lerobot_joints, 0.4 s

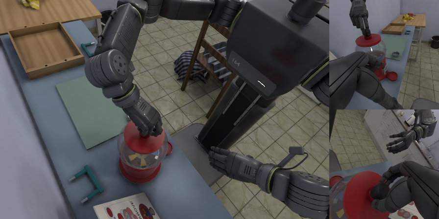R joints 96 23 -98 70 134 -77 -78, 528 -29 1062, 0 1 -100, -49 87 1, 37, tips 12 14 104, 20 64 105, 5 63 105, -8 34 56, -18 33 50. L joints 100 77 -110 125 127 -46 -9, 364 163 1041, -43 -38 -82, -65 76 0, 81, tips 13 10 103, 18 -89 104, 3 -90 105, -11 -90 102, -24 -88 86. Torso joints 762. Base. Camera 704 176 1528, -45 -39 -80, -80 59 16
{"right_j1.pos": 96.4, "right_j2.pos": 22.7, "right_j3.pos": -97.9, "right_j4.pos": 70.1, "right_j5.pos": 133.7, "right_j6.pos": -76.8, "right_j7.pos": -78.2, "right_grip.pos": 45, "right_thumb_x.pos": 12.5, "right_thumb_y.pos": 14.3, "right_thumb_z.pos": 104.5, "right_index_x.pos": 19.9, "right_index_y.pos": 63.6, "right_index_z.pos": 105.0, "right_middle_x.pos": 5.0, "right_middle_y.pos": 63.4, "right_middle_z.pos": 105.3, "right_ring_x.pos": -8.1, "right_ring_y.pos": 34.0, "right_ring_z.pos": 55.5, "right_little_x.pos": -17.9, "right_little_y.pos": 32.9, "right_little_z.pos": 49.6, "left_j1.pos": 99.8, "left_j2.pos": 76.7, "left_j3.pos": -109.6, "left_j4.pos": 124.7, "left_j5.pos": 126.8, "left_j6.pos": -45.9, "left_j7.pos": -9.2, "left_grip.pos": 100, "left_thumb_x.pos": 12.6, "left_thumb_y.pos": 10.3, "left_thumb_z.pos": 103.3, "left_index_x.pos": 17.7, "left_index_y.pos": -89.0, "left_index_z.pos": 104.2, "left_middle_x.pos": 3.3, "left_middle_y.pos": -89.5, "left_middle_z.pos": 105.2, "left_ring_x.pos": -10.5, "left_ring_y.pos": -90.1, "left_ring_z.pos": 102.1, "left_little_x.pos": -23.6, "left_little_y.pos": -87.9, "left_little_z.pos": 85.7, "t1.pos": 762.4, "forward.pos": 0.0, "left.pos": 0.0, "turn_left.pos": 0.0}

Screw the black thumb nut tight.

{"right_j1.pos": 96.5, "right_j2.pos": 23.2, "right_j3.pos": -98.1, "right_j4.pos": 70.9, "right_j5.pos": 133.5, "right_j6.pos": -75.5, "right_j7.pos": -75.9, "right_grip.pos": 31, "right_thumb_x.pos": 12.5, "right_thumb_y.pos": 19.4, "right_thumb_z.pos": 104.5, "right_index_x.pos": 19.9, "right_index_y.pos": 57.1, "right_index_z.pos": 105.0, "right_middle_x.pos": 5.0, "right_middle_y.pos": 57.3, "right_middle_z.pos": 105.3, "right_ring_x.pos": -8.1, "right_ring_y.pos": 34.0, "right_ring_z.pos": 55.1, "right_little_x.pos": -17.5, "right_little_y.pos": 32.9, "right_little_z.pos": 48.9, "left_j1.pos": 99.8, "left_j2.pos": 76.7, "left_j3.pos": -109.6, "left_j4.pos": 124.7, "left_j5.pos": 126.8, "left_j6.pos": -45.9, "left_j7.pos": -9.3, "left_grip.pos": 100, "left_thumb_x.pos": 12.6, "left_thumb_y.pos": 10.3, "left_thumb_z.pos": 103.3, "left_index_x.pos": 17.7, "left_index_y.pos": -89.0, "left_index_z.pos": 104.3, "left_middle_x.pos": 3.3, "left_middle_y.pos": -89.5, "left_middle_z.pos": 105.2, "left_ring_x.pos": -10.5, "left_ring_y.pos": -90.1, "left_ring_z.pos": 102.1, "left_little_x.pos": -23.7, "left_little_y.pos": -87.9, "left_little_z.pos": 85.7, "t1.pos": 762.4, "forward.pos": 0.1, "left.pos": 0.0, "turn_left.pos": 0.0}
